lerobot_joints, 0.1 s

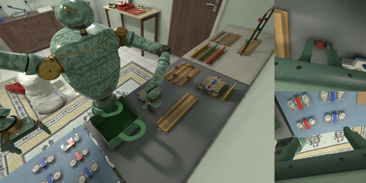R joints 21 132 -30 127 138 -67 30, 310 -456 215, 0 0 -100, 0 -100 0, 110. L joints 85 31 -99 98 102 -90 5, 475 129 10, 1 0 -100, -100 1 -1, 32. Torso joints 292. Base. Camera 799 -259 741, -52 44 -73, 69 73 -6
{"right_j1.pos": 21.4, "right_j2.pos": 132.3, "right_j3.pos": -30.5, "right_j4.pos": 127.1, "right_j5.pos": 137.8, "right_j6.pos": -66.9, "right_j7.pos": 30.3, "right_grip.pos": 100, "left_j1.pos": 85.3, "left_j2.pos": 31.2, "left_j3.pos": -99.1, "left_j4.pos": 97.9, "left_j5.pos": 101.9, "left_j6.pos": -90.2, "left_j7.pos": 5.3, "left_grip.pos": 29, "t1.pos": 292.3, "forward.pos": 0.0, "left.pos": 0.0, "turn_left.pos": 0.0}

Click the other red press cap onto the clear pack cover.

{"right_j1.pos": 21.4, "right_j2.pos": 132.3, "right_j3.pos": -30.5, "right_j4.pos": 127.1, "right_j5.pos": 137.8, "right_j6.pos": -66.9, "right_j7.pos": 30.3, "right_grip.pos": 100, "left_j1.pos": 85.3, "left_j2.pos": 31.3, "left_j3.pos": -99.1, "left_j4.pos": 97.9, "left_j5.pos": 102.0, "left_j6.pos": -90.2, "left_j7.pos": 5.3, "left_grip.pos": 0, "t1.pos": 292.3, "forward.pos": 0.0, "left.pos": 0.0, "turn_left.pos": 0.0}
